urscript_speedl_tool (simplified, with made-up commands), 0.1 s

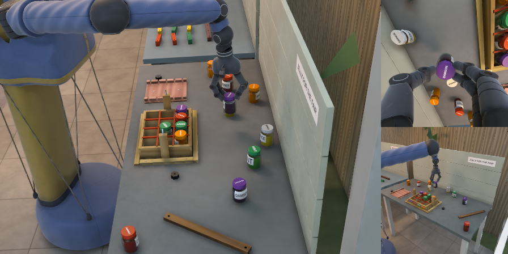R 91 1014 1650, 8 100 5, -94 6 32, 36, tips 0 -29 176, 15 29 178, -15 29 178. Base. Camera 1185, -4 58 82, 100 6 0

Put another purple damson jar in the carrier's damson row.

speedl(in_tool([0.009, 0.188, -0.041, -0.05, -0.04, -0.75]), a=5)
rq_move(220)
set_thumb([0.000, 0.000, 0.000])
set_index([0.000, 0.000, 0.000])
set_middle([0.000, 0.000, 0.000])
set_base([0.000, 0.000, 0.00])
